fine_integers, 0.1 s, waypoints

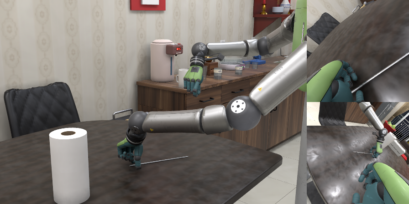R 450 -318 167, 0 1 -100, 18 98 1, 16, tips 17 25 106, 17 69 107, 6 43 74, -10 40 66, -21 39 59. L 652 83 -5, 0 -1 -100, -50 86 -1, 14, tips 17 -26 106, 17 -67 107, 6 -43 74, -10 -40 66, -21 -39 59. Camera 403 1283 522, 14 -96 -23, -99 -15 0
44987,-31830,16694,2877,31281,110,1568,1670,2521,10599,1705,6858,10750,619,4322,7431,-969,3976,6594,-2147,3914,5943,65188,8318,-510,-8174,30307,-105,1427,1729,-2579,10568,1737,-6704,10677,599,-4309,7434,-1018,-4014,6570,-2138,-3881,5919

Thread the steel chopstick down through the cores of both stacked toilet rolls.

45065,-31771,16641,2879,31289,110,1585,1720,2476,10658,1676,6849,10739,619,4328,7447,-973,3962,6528,-2082,3917,5907,65146,8343,-485,-8180,30330,-67,1583,1723,-2553,10639,1694,-6814,10791,598,-4327,7376,-1024,-4007,6558,-2064,-3898,5870
